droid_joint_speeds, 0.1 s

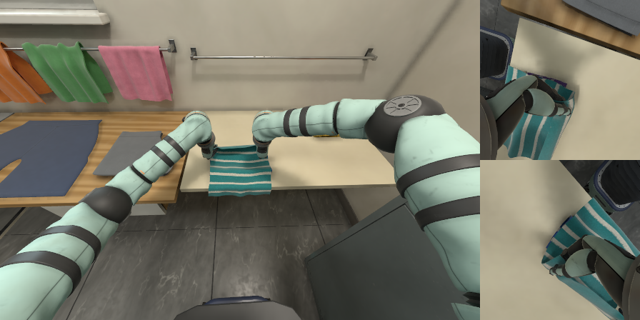R joints 109 36 -112 71 107 -58 -98, 687 -124 809, 84 -8 -54, -53 5 -84, 0, tips 12 33 106, 19 40 105, 4 42 106. L joints 72 24 -37 69 76 -101 -130, 689 70 810, 77 -34 -54, 49 -22 84, 0, tips 13 -32 106, 18 -41 105, 6 -41 106. Torso joints 161. Base. Head -3 34. Camera 206 -5 1271, 67 -4 -75, -5 -100 1

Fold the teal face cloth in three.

[0.12, 0.05, -0.17, 0.22, 0.05, 0.10, 0.10, 1.00, 0.000, 0.000, 0.000, 0.000, 0.000, 0.000, 0.000, 0.000, 0.000, -0.09, 0.05, -0.04, 0.27, 0.07, -0.20, 0.24, 1.00, 0.000, 0.000, 0.000, 0.000, 0.000, 0.000, 0.000, 0.000, 0.000, -0.001, 0.000, 0.000, 0.00, 0.00, 0.00]
